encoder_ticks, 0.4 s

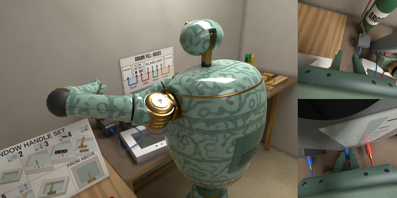R joints 83 -17 -113 44 -130 68 -124, 579 95 55, 46 0 -89, 0 -100 0, 14. L joints 121 60 -125 113 -127 66 -138, 523 309 225, 51 0 -86, 0 -100 1, 30. Torso joints 401. Base. Camera -460 595 749, 76 -49 -43, -58 -81 -9
2990,1858,757,2544,565,2820,635,14,3423,2727,629,3337,602,2799,482,30,401,0,0,2048

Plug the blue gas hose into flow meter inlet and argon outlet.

2980,1848,757,2507,557,2795,627,0,3419,2724,630,3329,606,2795,479,30,401,0,0,2048
